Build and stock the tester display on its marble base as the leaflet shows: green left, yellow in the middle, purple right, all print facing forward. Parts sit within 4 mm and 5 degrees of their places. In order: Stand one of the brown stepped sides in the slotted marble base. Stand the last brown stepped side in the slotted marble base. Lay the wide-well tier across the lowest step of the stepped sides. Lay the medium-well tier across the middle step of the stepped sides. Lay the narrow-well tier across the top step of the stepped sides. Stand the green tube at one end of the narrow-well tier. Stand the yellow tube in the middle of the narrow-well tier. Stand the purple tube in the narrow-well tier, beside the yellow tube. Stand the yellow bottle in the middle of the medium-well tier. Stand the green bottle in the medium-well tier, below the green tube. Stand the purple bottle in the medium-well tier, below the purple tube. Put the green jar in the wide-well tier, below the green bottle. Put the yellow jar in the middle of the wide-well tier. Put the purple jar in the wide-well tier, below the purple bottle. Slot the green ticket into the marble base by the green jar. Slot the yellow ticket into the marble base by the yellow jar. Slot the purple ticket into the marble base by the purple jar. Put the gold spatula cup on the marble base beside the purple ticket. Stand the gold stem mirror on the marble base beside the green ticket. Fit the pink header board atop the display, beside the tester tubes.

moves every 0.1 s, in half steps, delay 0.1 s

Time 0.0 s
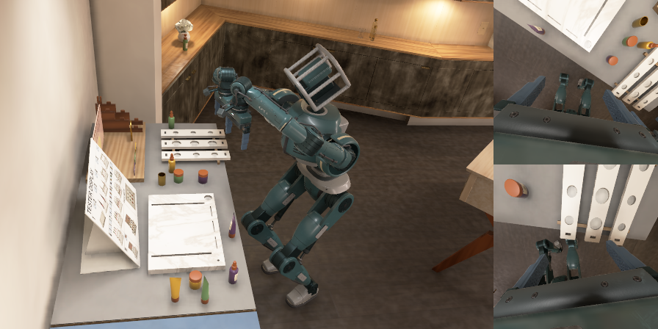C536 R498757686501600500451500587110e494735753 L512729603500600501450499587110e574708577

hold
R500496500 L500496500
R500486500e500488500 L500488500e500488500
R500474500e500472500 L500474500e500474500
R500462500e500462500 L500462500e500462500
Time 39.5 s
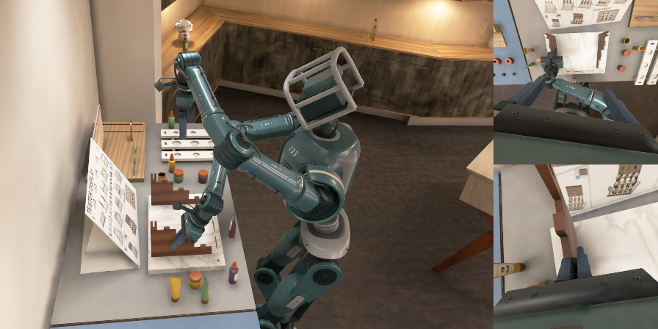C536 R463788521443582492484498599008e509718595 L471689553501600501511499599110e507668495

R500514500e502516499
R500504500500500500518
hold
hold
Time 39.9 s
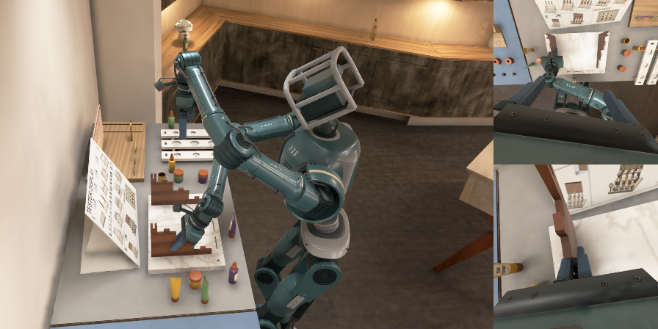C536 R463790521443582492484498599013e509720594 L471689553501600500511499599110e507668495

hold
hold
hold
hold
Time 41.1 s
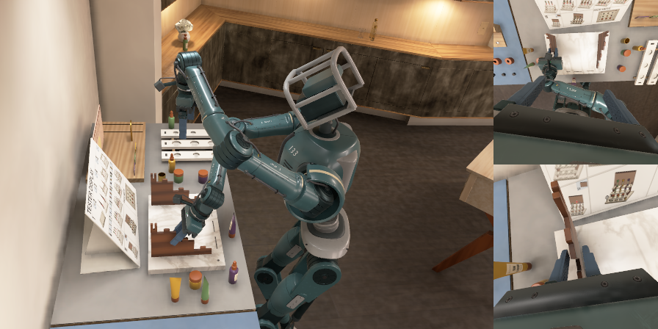C536 R463778521443582492484498599026e508714597 L471689553501600501511499599110e507668495

R502456504
R500464527501500497500
R500460554502500495540
R499478583501500493540e487480581
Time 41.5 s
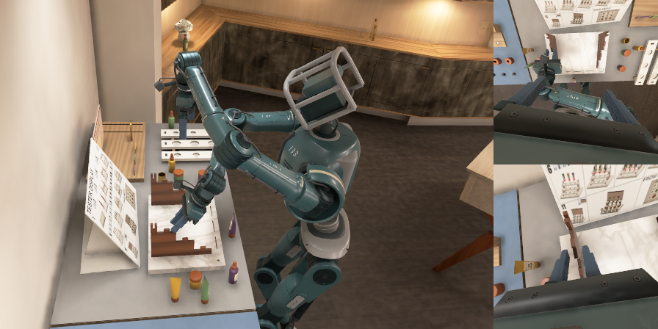C536 R464766523444582492484498599026e507707600 L471689552501600501511499599110e507668495

R500504603502500490540e490488595
R500516612503500487540e495498601
R500518612503500487534e503498604
R501518614503500487500
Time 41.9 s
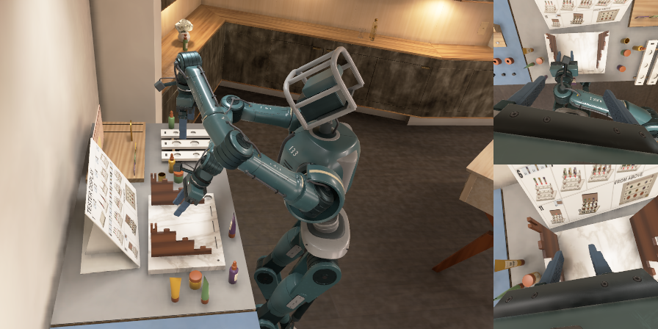C536 R464764543449586493484498599053e505704620 L471690553501600501511499599110e507668495

R503518613503502487500
R501518614501502488500
R500518612502500490500e530504595
R502518611504500489500e534496586
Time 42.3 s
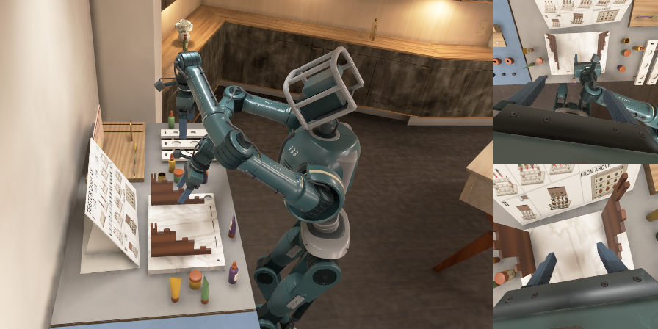C536 R464768567457590494484499599078e508705642 L471689553501600501511499599110e507668495

R502516611504500489500
R503516613503500487500
R501516614503500487500
R500516612503500487500
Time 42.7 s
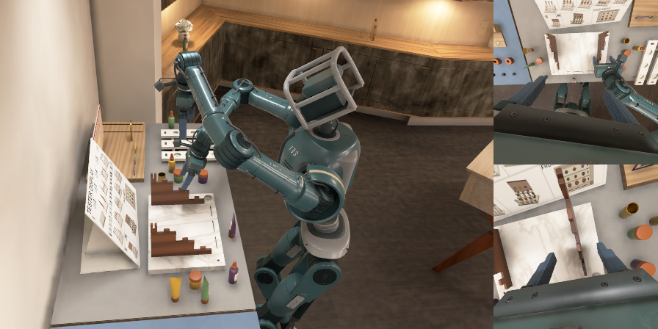C536 R465771591465593496484499599078e517706660 L471689552501600501511499599110e507668495

R500516612503500487500e551500561
R500514612502500490500
R501514614502502490500
R501516614504502489500
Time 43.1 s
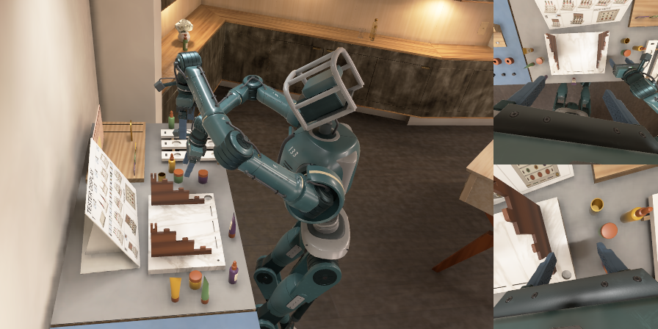C536 R466775615473596496483499599078e528707674 L471690552501600501511499599110e507669496

R502516611503500487500e542502535
R502516611503500487500
R500516612504500489500
R502518611504500489500
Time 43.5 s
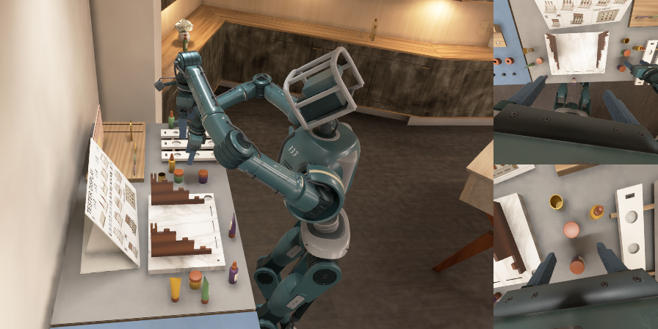C536 R466778640481598498484499599078e537708682 L471689553500600501511499599110e507668495

R501516614502500490500
R502520611502500490500e516506510
R501524609502500490500e507506505
R500526610504500489500e500508500
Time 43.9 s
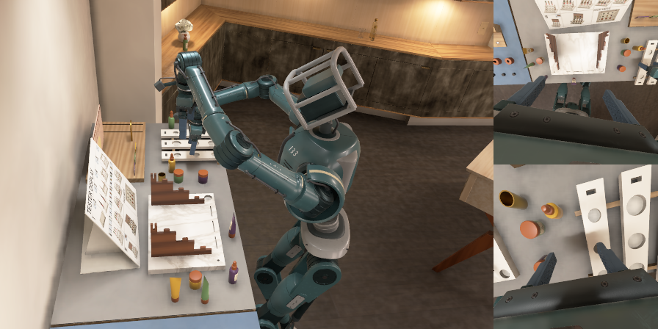C536 R467782663490599499483500599078e543711686 L471689553501600501511499599110e507668495

R501528609504500489500
R500530607504500489500
R500532603502500490500
R500538576503500492500
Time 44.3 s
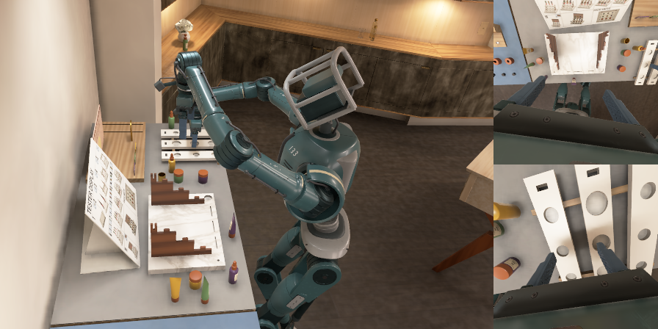C536 R468788687498600500483500599078e541714685 L471689553500600501511499599110e507668495

R501542547
R499530521
hold
hold
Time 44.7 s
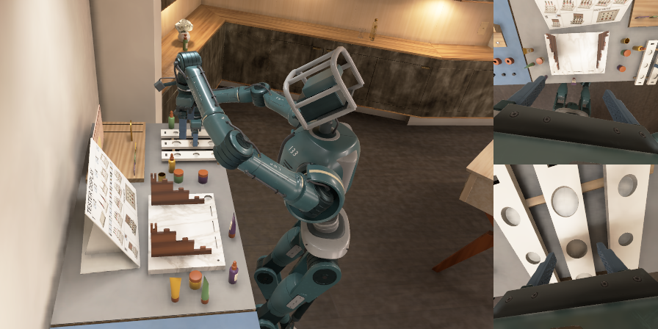C536 R468795699502600501483500599078e537719681 L471690553501600501511499599110e507668495

hold
R503516501
R505534502
R503538501
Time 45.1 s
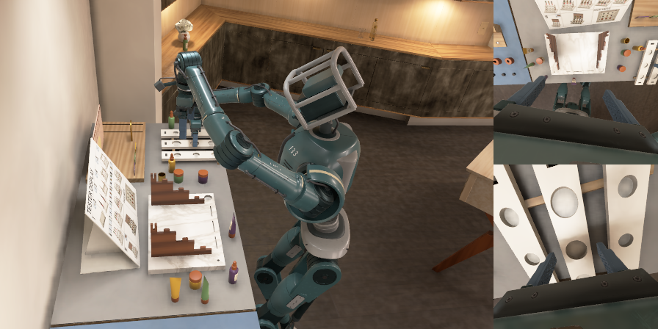C536 R468796699501600501483499599078e537719681 L471689552501600501511499599110e507668495

R500530500
R500518500
hold
hold
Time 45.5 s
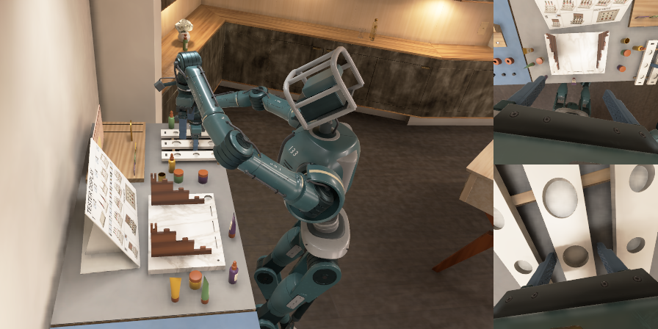C536 R469803699502600501483499599078e536722680 L471690553501600501511499599110e507668495

R500500500500500500460
R500500500500500500460
R500500500500500500460
R500500500500500500460
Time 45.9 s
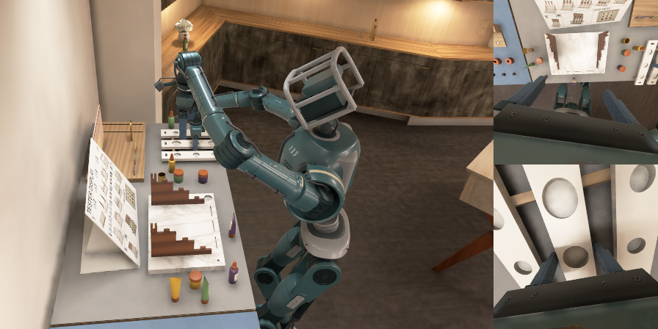C536 R469803699501600501483499599064e536723680 L471689553501600501511499599110e507668495

R500500500500500500460
R500500500500500500490
R500500500500500500490
R500500500500500500490
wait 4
R500488500
R500478500e500482504
R500470500
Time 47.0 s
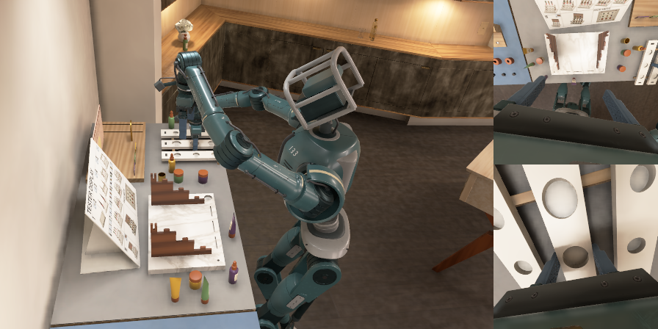C536 R469802699502600501483499599058e536722680 L471690553501600500511499599110e507668495

R500472500
R500482500
hold
hold
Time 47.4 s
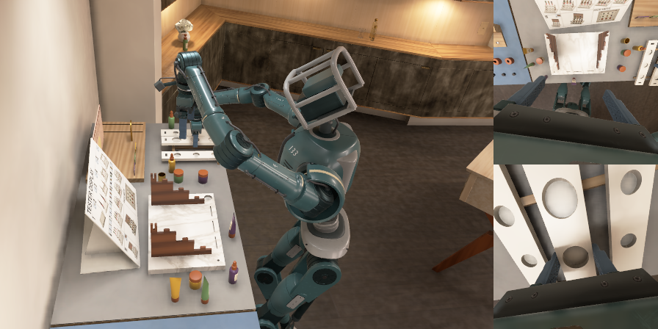C536 R469798699501600501483499599058e537719681 L471689553501600500511499599110e507668495

hold
R504484473500510500500
R508470445500518500500
R509458419500526500500
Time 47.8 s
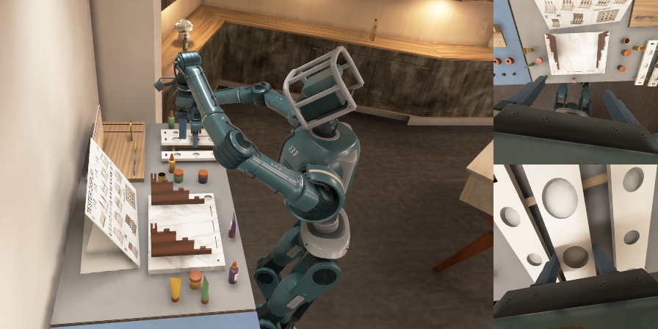C536 R469796695501600501488499599058e538718682 L471690553501600500511499599110e507668495

R511456407500530500500
R513456397500532500500e511472508 Le502500499
R513460397499532498500e500476500
R513464397497532499500e494482496
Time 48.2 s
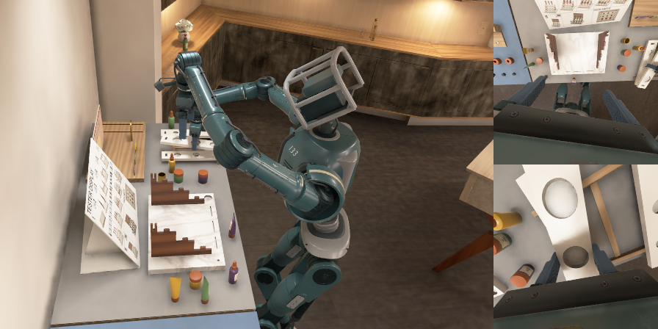C536 R471787675501600502510498599058e542712685 L471690553501600501511499599110e507668495

R514464394497532499500e490484494
R513468393500532500500e483484488
R513474393500534500500e476484483
R513480393499534498500e469488478
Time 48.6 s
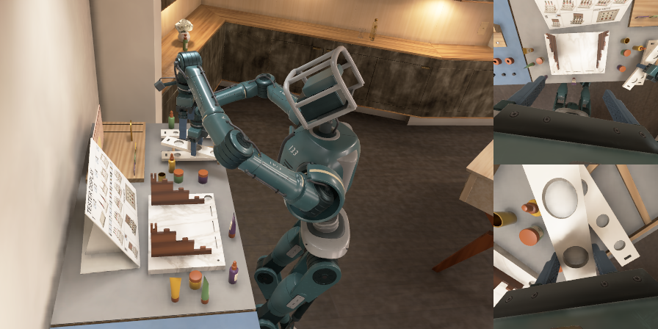C536 R474780653501600502534498594058e540709684 L471690553501600500511499599110e507668495

R513484393499534498500e464492473
R514490390498536501500e459494467
R514496390500536500500e456494462
R514496390499534498500e452490455
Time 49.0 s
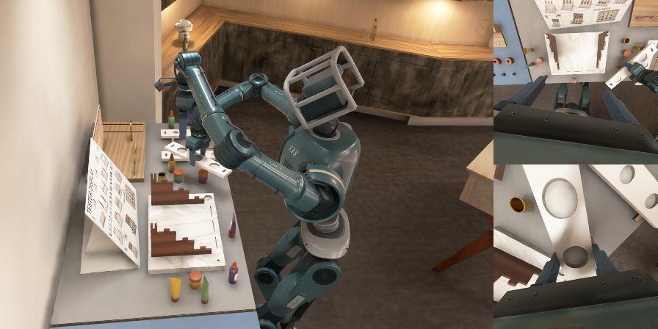C536 R477778630501600502558498582058e532707678 L471690553501600500511499599110e507668495

R512496391497534499500
R512496391498534501500
R514496390500534500500
R515496392500536500500
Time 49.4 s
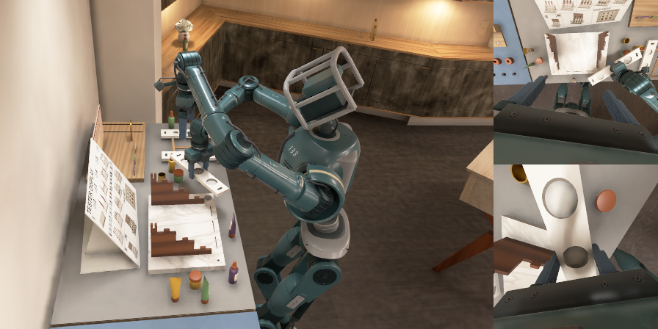C536 R479777606501600502576498564058e522706667 L471689553501600500511499599110e507668495

R515498392500536500500e456494426
R515498392498534501500
R513496393498534501500
R512496391500536500500
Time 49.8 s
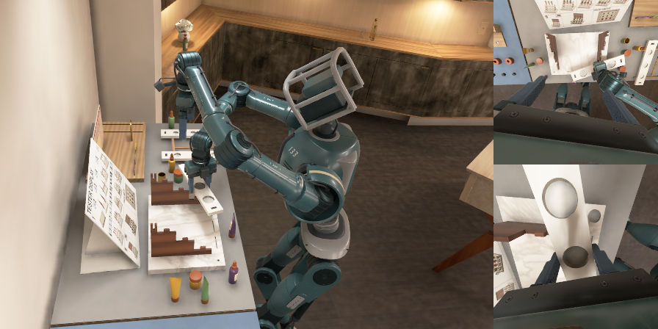C536 R482777583501600502591499542058e512705651 L471690552501600500511499599110e507668496

R513500393500536500500
R512522409500528500500e480512420
R510544430498520501500e486520433
R505560462498512501500
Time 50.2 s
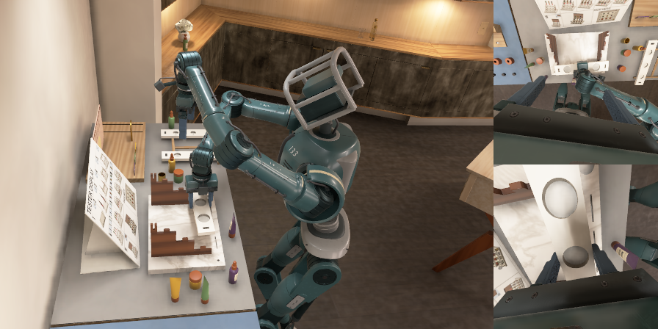C536 R484780562501600502598499520058e506707632 L471689552501600501511499599110e507668495

R501560488
R499536503
hold
hold
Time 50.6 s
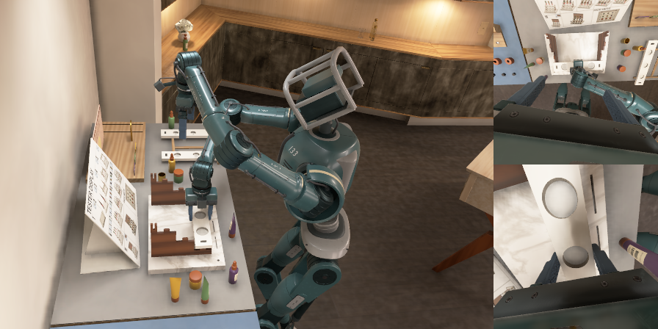C536 R484790559500600501599499517058e505713627 L471690553501600500511499599110e507668495

R500498500
R500500500
R499506498
R499512498
R499512498
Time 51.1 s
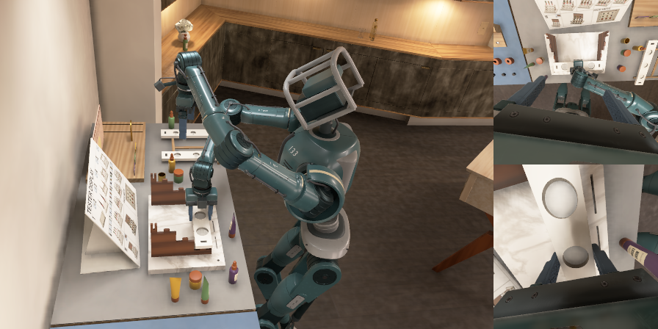C536 R484790559500600501599500517058e505713627 L471689553501600501511499599110e507668495

R500508500
R500506500
R500506500
hold
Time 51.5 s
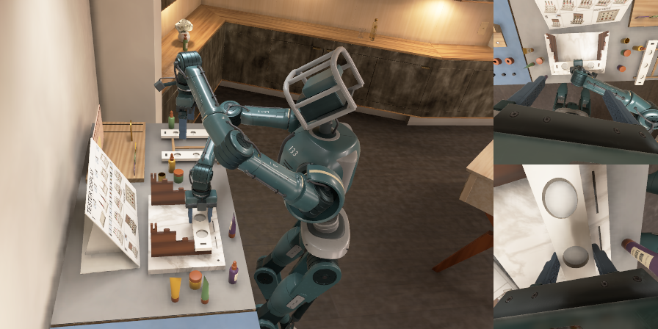C536 R484793559500600501599500517058e505715626 L471689553501600501511499599110e507668495

hold
hold
R500506500
R500514500
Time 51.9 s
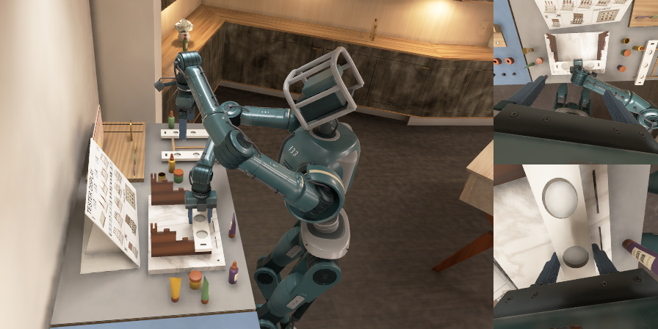C536 R484793558500600501599500517058e505715626 L471689553501600501511499599110e507668495

R500512500
R500504500501502502514
hold
R500500500500500500500
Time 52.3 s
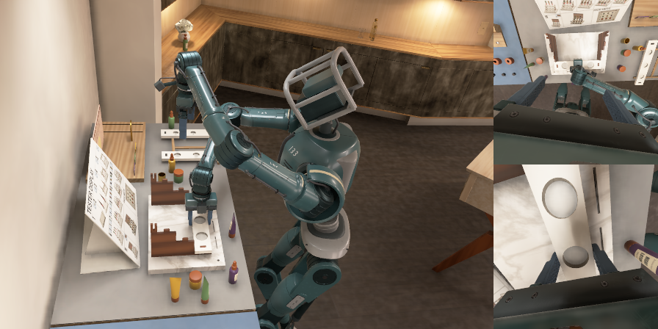C536 R484795559500600502599500516063e505716626 L471689553501600501511499599110e507668495

R500500500
hold
hold
R500468500 L503520480500510500460e503502471
R498438505500498500500 L507540461500522500460e512500440
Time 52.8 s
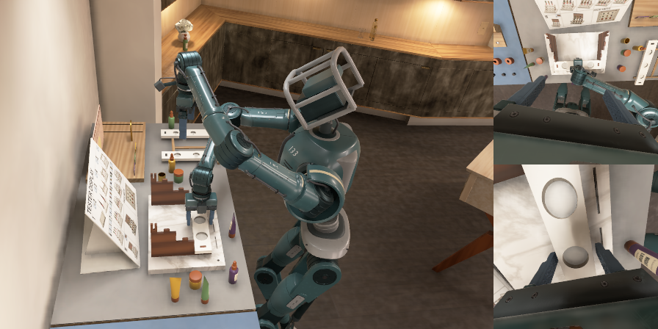C536 R484795559500600502599500516072e505716626 L471690553501600501511499599110e507668495

R497432529500488500500 L511554443500530500460e521498422
R495446556500478500506 L514562435500532500460e523506417
R491460581500470500500 L514568435500534500460e517524418
R489472589502464499500 L512568436499536498460
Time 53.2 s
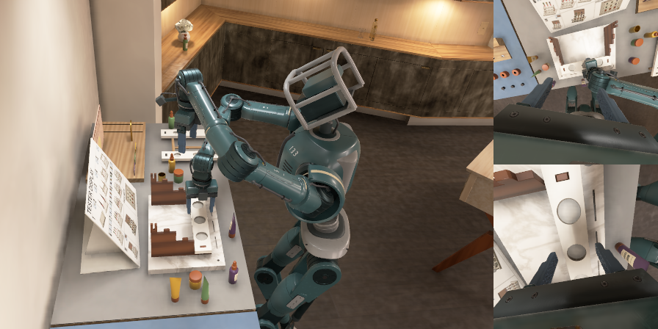C536 R484783565499600501597500524076e506709633 L473700542500600500530500596080e511669480

R488478596502462499500 L511566434499536498465
R489480602500462500500e533486584 L513568433500534500500
R487486603500462500500e538486579 L514570435500534500500
R488494605502460499500e542490575 L513574433500534500500
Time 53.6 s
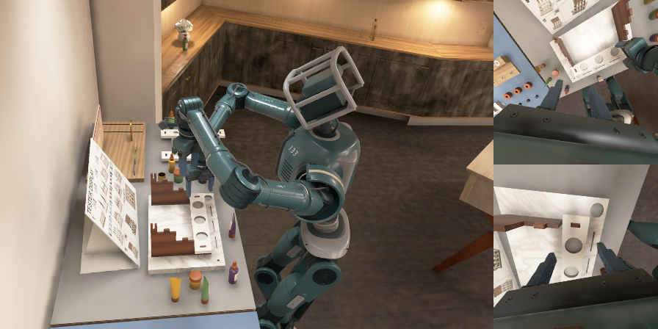C536 R482777585500600501587500550078e512705651 L476715527500600500553499585044e514678464

R489506602502462499500 L513578433499532498500
R488510600502462499500 L513578433497532499500
R489516598502462499500 L513578437498534501500e535542449
R488518600500462500500 L513582437500534500500e540542451
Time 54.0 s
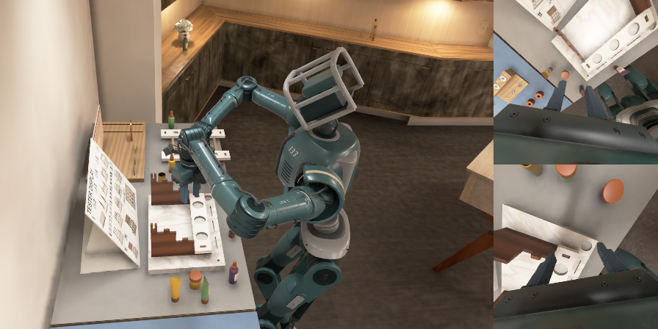C536 R479778607500600501569499572078e521705666 L479731513500600500573500569036e520689451

R489520598500460500500 L511582438500532500500e542542454
R491520597502460499500 L511582438500532500500
R489520598502462499500 L512580440500532500500
R489520602500462500500 L514582439499532498500
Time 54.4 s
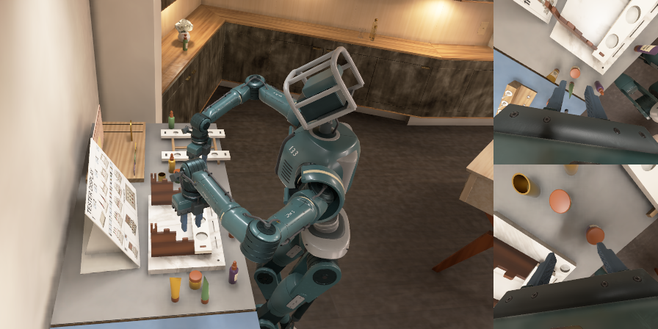C536 R477782628501600501546499589078e530708676 L481749500500600500587500549036e529698441

R486518601500462500500e537504528 L512580440500532500500
R488520600501462502500e529500521 L510580445500530500500
R489518598501462502500e525508519 L507570461498520501500
R488518596502462499500e521512514 L503554480498508501500
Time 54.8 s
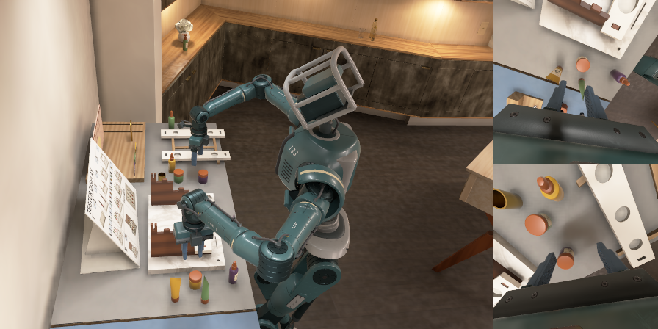C536 R475786650501600501519499598078e538709682 L484767487500600501596500527036e538706434

R489520598502460499500e517510512 L502530495
R489522593500462500500 L499512498500500500500
R493532566500472500500 L500500500
R496538540501484502500
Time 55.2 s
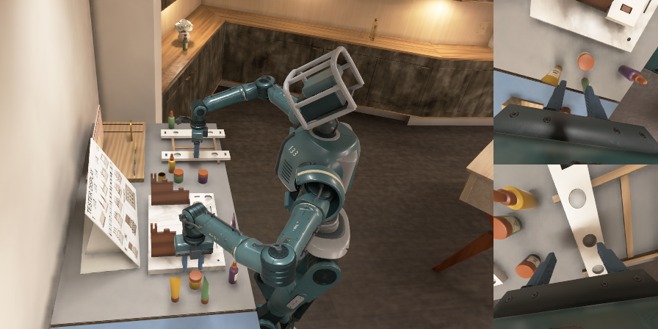C536 R473790670502600501491499600078e542712685 L485774485500600500597500523036e539708434

R498528519
R498510505
hold
hold
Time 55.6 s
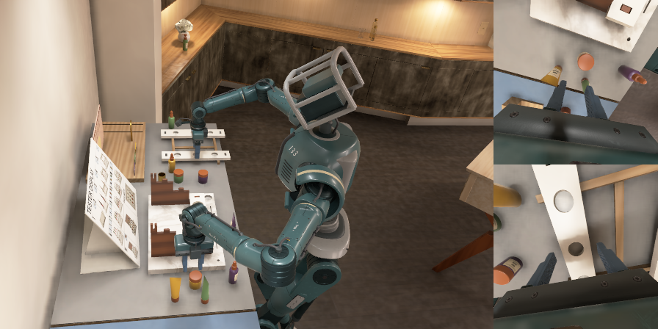C536 R472796675501600501484499599078e542715685 L485774485500600500597500523036e539708434

R500516500
R501532502
R501538502
R500530500499498498500
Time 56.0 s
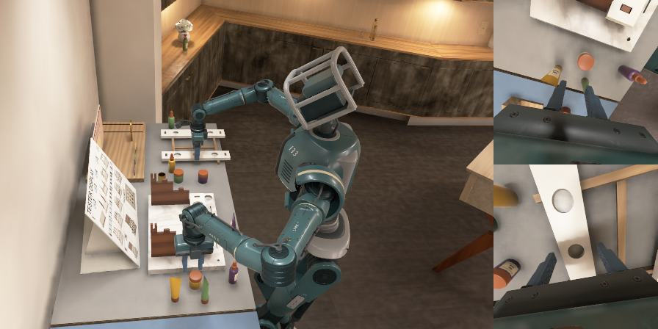C536 R472799676501600501484499599078e541716684 L485774485500600500597500523036e539708434

R500516500
R500506500500500500500
hold
R500500500500500500460
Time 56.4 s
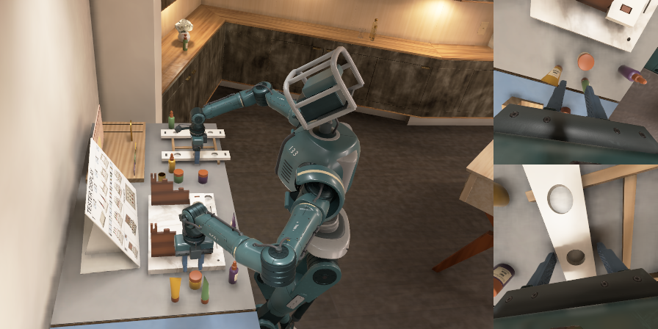C536 R472803676502600501483499599078e540718683 L485774485500600500597500523036e539708434

R500500500500500500460
R500500500500500500460
R500500500500500500460
R500500500500500500460
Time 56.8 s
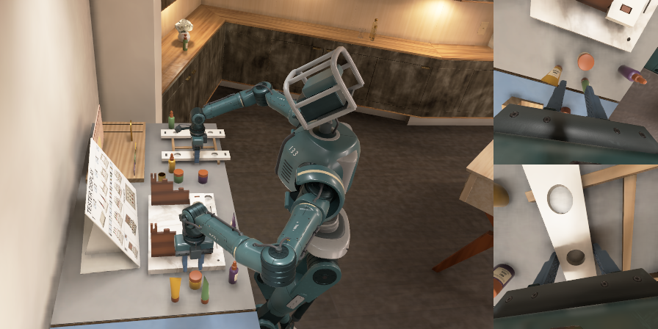C536 R472803676502600501483499599058e540718683 L485774485500600500597500523036e539708434

R500500500500500500490
R500500500500500500490
R500500500500500500490
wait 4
R500488500
R500478500
R497470499
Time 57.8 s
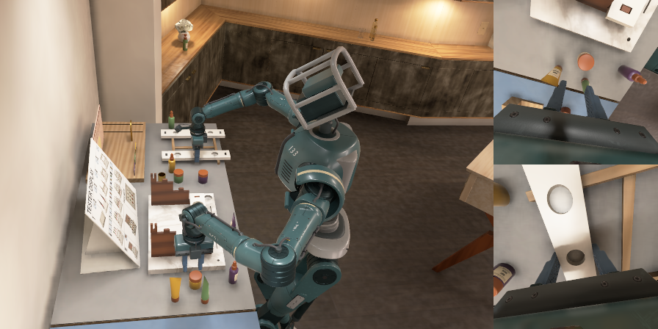C536 R472802676502600501483499599058e540718683 L485774485500600500597500523036e539708434

R500472500
R500482500
hold
hold
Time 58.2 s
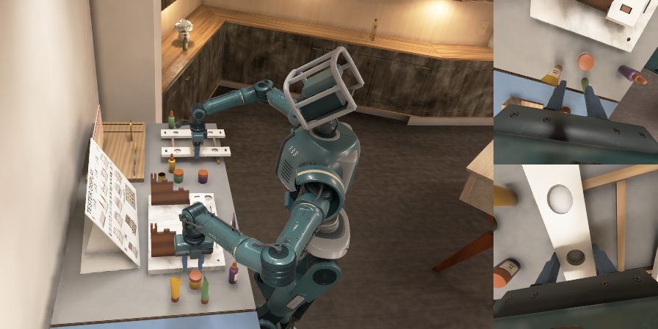C536 R472798676502600501483499599058e541716684 L485774485500600500597500523036e539708434

R499476480500508500500e496486500
R500452460500516500500e498474501 Le500498500
R499432445500520500500e498470501
R499426436500524500500e494470496
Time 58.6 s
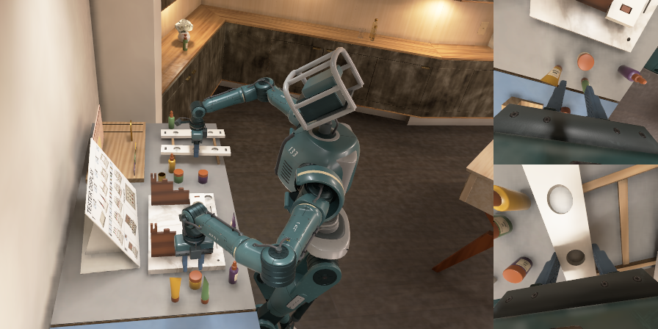C536 R472789668501600501493499600058e541712684 L485774485500600500597500523036e539708434

R500434424500528500500e487474491
R500444415500532500500e479476486
R500464411499534498500e475482481
R499476404499534498500e464488473
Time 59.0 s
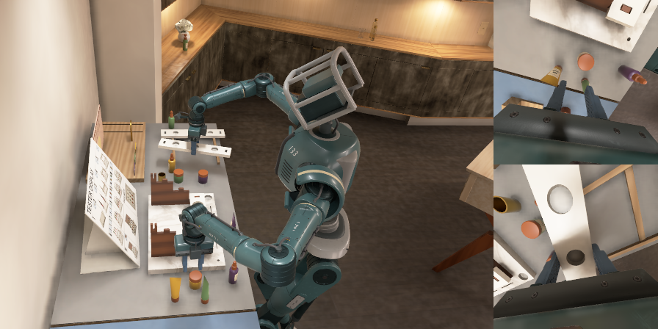C536 R472778654501600501513499599058e539708683 L485774485500600500597500523036e539708434

R498486403500534500500e462490470
R498486398500536500500e460488464
R500486402500536500500
R499486404500536500500
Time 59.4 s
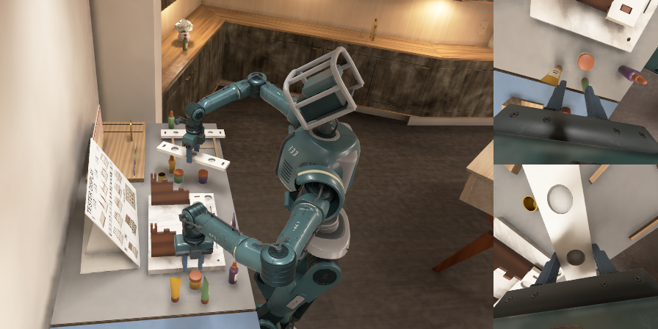C536 R471775632501600502539498592058e530705676 L485774485500600500597500523036e539708434

R498486407498536501500
R500488406498536501500
R500488406500536500500e460488447
R500486406500536500500e458488438
